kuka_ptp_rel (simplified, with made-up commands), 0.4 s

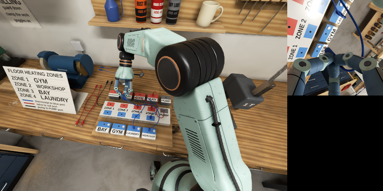R joints -36 38 71 20 97 -144, 336 362 235, -61 4 -79, -79 3 61, 1, tips 0 -11 148, 7 2 143, -7 2 143. Torso joints 313. Base. Camera 41 219 675, 57 7 -82, 13 -99 0

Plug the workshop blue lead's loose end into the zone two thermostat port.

PTP_REL {A1 -2.64, A2 8.56, A3 -1.33, A4 2.63, A5 -2.77, A6 -2.24}
GRIP(0.0)
